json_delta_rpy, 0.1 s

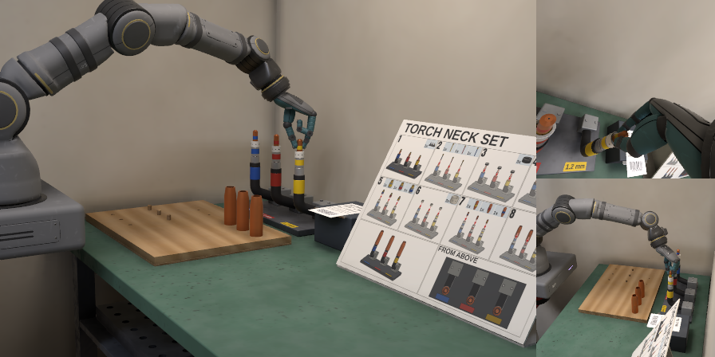R 679 6 193, 0 0 -100, 85 -53 0, 0, tips 11 30 104, 13 47 106, 5 38 53. Base. Camera -169 -1265 396, 51 84 -18, 86 -52 1

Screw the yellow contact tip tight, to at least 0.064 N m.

{"arm": {"position": {"x": -0.3, "y": 0.4, "z": 0.0}, "rotation": {"roll": -0.2, "pitch": 0.1, "yaw": -2.2}, "grip": 0.00, "thumb": {"thumb_x": -0.1, "thumb_y": 1.0, "thumb_z": -0.5}, "index": {"index_x": -0.1, "index_y": -1.1, "index_z": -0.9}}}
